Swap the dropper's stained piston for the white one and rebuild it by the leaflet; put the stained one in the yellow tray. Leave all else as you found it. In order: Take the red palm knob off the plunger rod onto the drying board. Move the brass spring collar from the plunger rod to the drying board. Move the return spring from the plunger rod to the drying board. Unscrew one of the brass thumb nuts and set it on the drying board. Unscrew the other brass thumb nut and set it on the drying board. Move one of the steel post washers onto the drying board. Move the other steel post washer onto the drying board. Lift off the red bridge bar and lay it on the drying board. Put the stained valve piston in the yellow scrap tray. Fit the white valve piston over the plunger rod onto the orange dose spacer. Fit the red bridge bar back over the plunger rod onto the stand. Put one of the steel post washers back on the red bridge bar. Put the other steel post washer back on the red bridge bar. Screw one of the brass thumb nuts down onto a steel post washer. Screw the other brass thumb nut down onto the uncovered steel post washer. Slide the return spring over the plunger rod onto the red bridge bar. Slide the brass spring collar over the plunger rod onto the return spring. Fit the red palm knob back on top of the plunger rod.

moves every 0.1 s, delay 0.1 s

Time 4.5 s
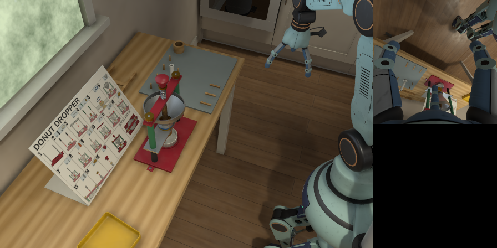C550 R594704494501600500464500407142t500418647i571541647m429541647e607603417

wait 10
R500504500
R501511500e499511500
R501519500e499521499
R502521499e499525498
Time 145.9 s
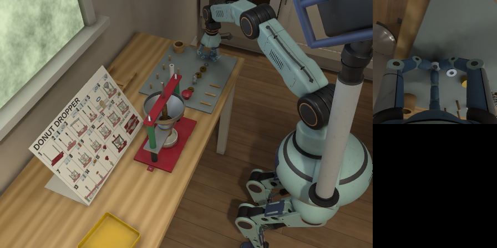C550 R531778589500600500461500408018t500483632i516508631m486507632e564678517

R499504500
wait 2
R500502500t500503498i497498498m504497497
R500501500t500500501i499500500m501500500
R500499500t500498500i502501500m498501500
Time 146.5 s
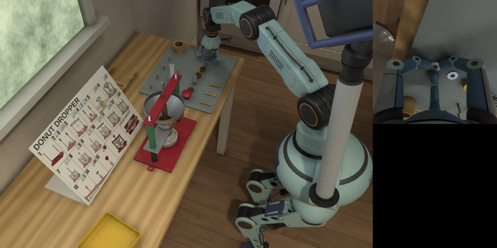C550 R531779589500600500461500408018t500483632i516508631m486507632e564679517

R500498500t500495500i504502500m496502500
R500498500i504502500m495503500
Rt500496500m495503500
R500499500i501501501
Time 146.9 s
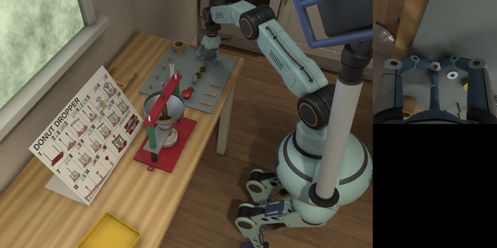C550 R531778589500600500461500408023t500480632i518509631m484508632e564679517

Ri500501501m498502501
R500498500t500499501
R500491500
R500484500
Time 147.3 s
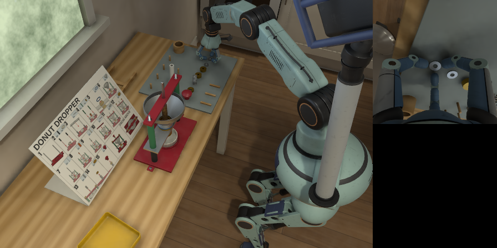C550 R531778589500600500461500408030t500477632i520511632m480511633e564678517

R500480500
R500482500
R500488500
hold
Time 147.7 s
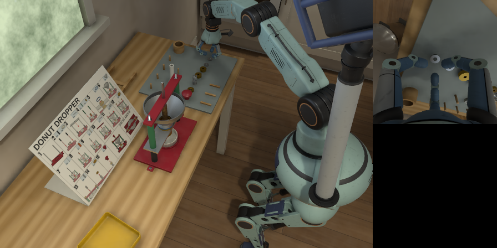C550 R531770589500600500461500408030t500477633i520511632m480511633e564674516

hold
hold
Rt500498502i502501502m498501502
Rt500486510i513508510m487508510
Rt500464516i531518516m469518516
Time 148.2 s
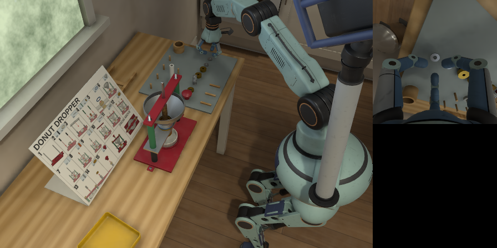C550 R531769589500600500461500408032t500475634i521512634m479512634e564673516

Rt500452512i544526512m456526512
Rt500456503i539523504m461523504
Rm476514498
hold
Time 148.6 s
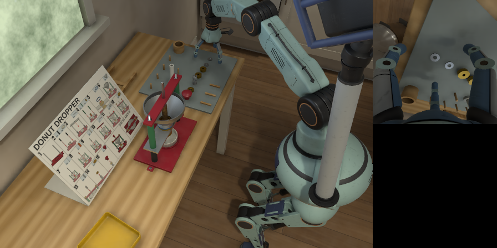C550 R531769589500600500461500408135t500425648i565538648m435538648e564673516

hold
Rt500499500
R500495500t500512501i490494500m510494500
R500487500500501500500t500514500
R500474500500503500500i490494500
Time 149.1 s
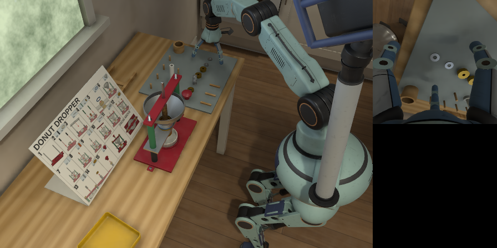C550 R531769589500600500461500408142t500420647i568540647m431540647e564673516

R500461500500507500500t500506499i491495499m508495499
R500452500500510500500t500505500i491494500m509495500
R500448499499511500500t500505500i490494500m509495500
R499447497499512500500t500506500i490494500m509494500
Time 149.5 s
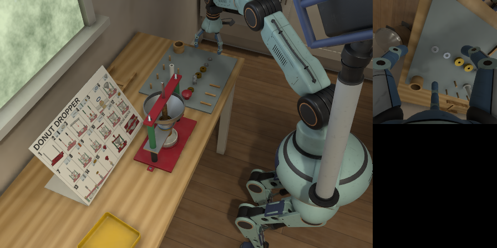C550 R531756589500600500454500411116t500433647i556533647m443533647e566665513

R498448495500512500500t500507500i490494500m509495500
R496447492500513500500t500508500i490494500m509495500
R495449488499513500500t500508500i491495500m510495500
R493450484499514500500t500508500i496498500m508495500
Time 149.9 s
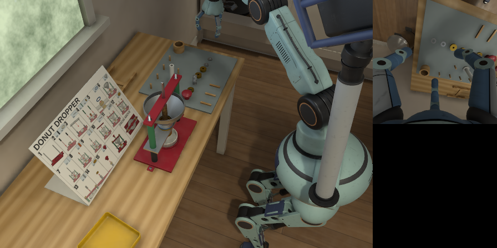C550 R530730587500600500437500422091t500442647i543525647m455526647e567656509

R491453479499515500500t500508500i497498500m504497500
R489456473499515500500t500508500i498499500m503498500
R487460468500515500500t500501500i496498500m503498499
R484464464500516499500t500504499i491495498m509495498
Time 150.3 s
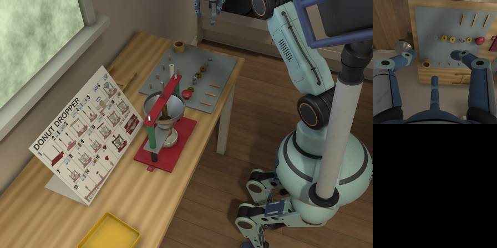C550 R527709578499600500421500438075t500452647i538522647m461522647e568646501

R483470460499516499500t500502500i498499500m503499500
R482476456499515500500t500508499i494497499m506497499
R482481454499514500500t500502501i504503501m496503501
R481486452499514500500t500501500
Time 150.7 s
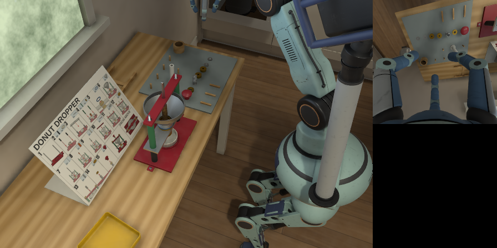C550 R520697563500600500410500456065t500455646i533519646m467519646e567635488

R480490451499513500500
R479494451499512500500
R480497452499512500500m499500500
R480499451499512500500i501500500
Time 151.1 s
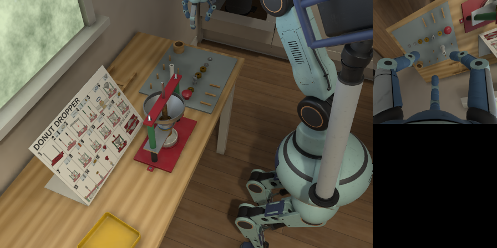C550 R510691539500600500403500478069t500457646i536522647m463522647e568627474

R480500451499511500500
R479501450499511500500
R480500451500511500500
R480500452499511500500
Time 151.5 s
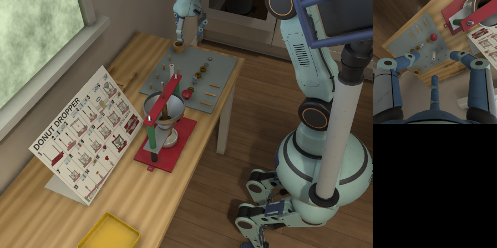C550 R501691517500600500400500495070t500457646i537522647m463521647e569622464

R480500450499511501500
R480501451499511500500
R480500450499511500500
R479501451499511500500
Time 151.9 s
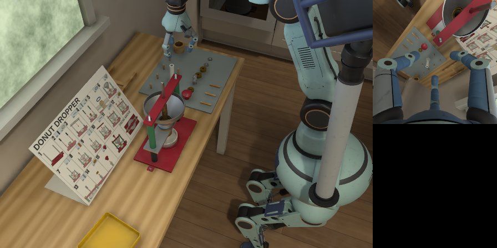C550 R493691499500600501400500510070t500457646i537522647m463521647e569620457

R479501451499511500500
R480501452499511500500
R482500454499511501500
R485500461500509501500
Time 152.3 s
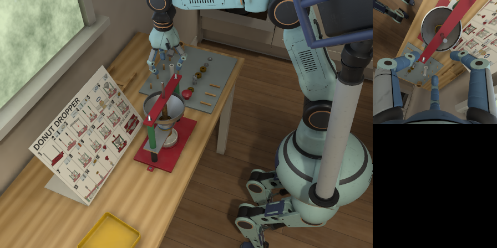C550 R483691475500600500404500529070t500457646i537522647m463521647e566621452

R488500471500507500500
R493501484499504500500
R497500494
hold
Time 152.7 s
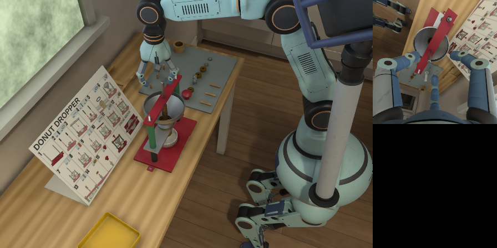C550 R477692462500600501408500539070t500457646i537522647m463521647e563622449

hold
hold
R501509504
R503519508
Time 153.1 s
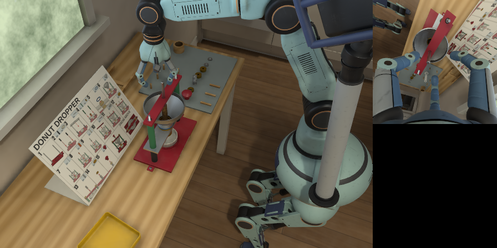C550 R477692461500600500408500539070t500457646i537522647m463521647e563622448

R504531511
R504540513
R503544509
R502542504
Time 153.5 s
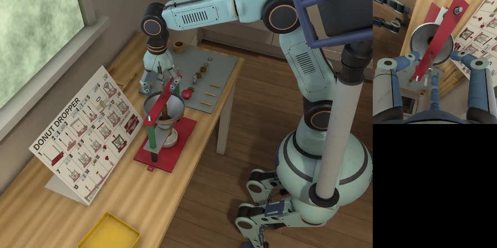C550 R479704465500600500408500539070t500457646i537522647m463521647e562622450

R501531501
R500521501
R500511500
hold
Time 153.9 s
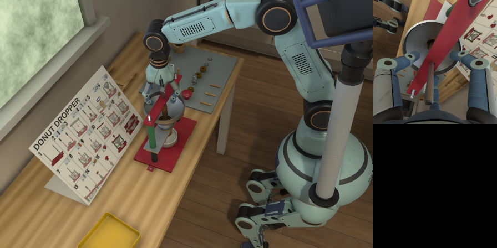C550 R479719467500600500408500539070t500457646i537522647m463521647e559625451

hold
R500499500t500506500i495497500m505497500
Rt500512500i490494500m511494500
Rt500512500i489494500m511494500
